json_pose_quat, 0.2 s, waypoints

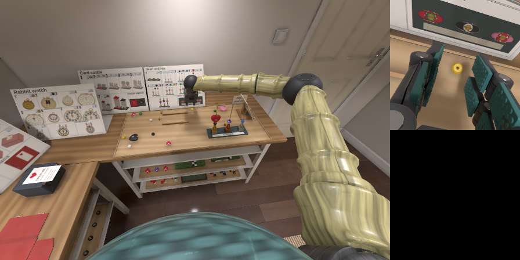R 961 -81 100, 54 -1 -84, -1 -100 0, 38. Base. Head -7 45. Camera 132 -10 652, 70 -9 -71, -12 -99 0
{"arm": {"position": [0.961, -0.081, 0.100], "rotation": [0.002, 0.959, -0.005, 0.282], "gripper": 0.038}, "base": [0.000, 0.000, 0.000], "head": [-0.123, 0.786]}

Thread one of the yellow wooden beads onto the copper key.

{"arm": {"position": [0.983, -0.087, 0.089], "rotation": [0.000, 0.969, 0.001, 0.248]}, "base": [0.000, 0.000, -0.001]}
